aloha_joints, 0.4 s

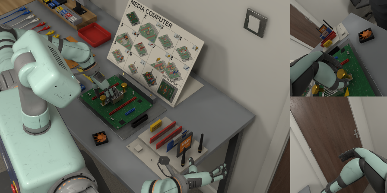R joints 1 14 -12 143 11 -72 111, 439 -176 257, 72 60 -34, 67 -74 11, 81, tips 13 -10 103, 18 89 104, 3 90 105. L joints 2 85 -24 106 123 -48 -48, 349 387 64, -1 1 -100, -50 87 1, 28, tips 12 -19 105, 18 -60 106, 3 -59 105. Torso joints 289. Base. Camera -85 -733 1306, 34 61 -72, 88 -48 1
[0.029, 1.480, -0.423, 1.854, 2.154, -0.846, -0.838, 0.35, 0.012, -0.019, 0.105, 0.018, -0.060, 0.106, 0.003, -0.059, 0.105, 0.013, 0.236, -0.206, 2.504, 0.191, -1.257, 1.941, 1.00, 0.013, -0.010, 0.103, 0.018, 0.089, 0.104, 0.003, 0.090, 0.105, 0.289, 0.000, 0.000, 0.000]

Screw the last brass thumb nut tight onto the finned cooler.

[-0.055, 1.607, -0.494, 2.064, 1.268, -0.428, 0.270, 0.34, 0.012, -0.019, 0.105, 0.018, -0.059, 0.105, 0.003, -0.059, 0.105, 0.014, 0.235, -0.207, 2.504, 0.190, -1.259, 1.941, 1.00, 0.013, -0.010, 0.103, 0.018, 0.089, 0.104, 0.003, 0.090, 0.105, 0.289, 0.000, 0.000, 0.000]
